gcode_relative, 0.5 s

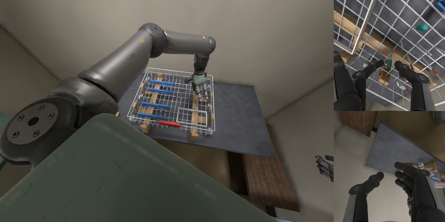R 494 -450 267, 46 45 -77, -81 57 -16, 25, tips 0 -22 145, 23 20 147, 0 21 146, -23 20 147. L 662 147 152, -5 -12 -99, 61 78 -12, 23, tips 0 21 145, 23 -103 129, 0 -20 146, -23 -101 130. Base. Camera 113 35 733, 45 29 -85, 54 -84 0

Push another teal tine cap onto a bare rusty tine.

T1 G91 G1 X0.1 Y-0.4 Z-0.2
T2 G91 G1 X-0.3 Y-1.7 Z5.1 A2.0 B0.9 C-0.2 S22.9
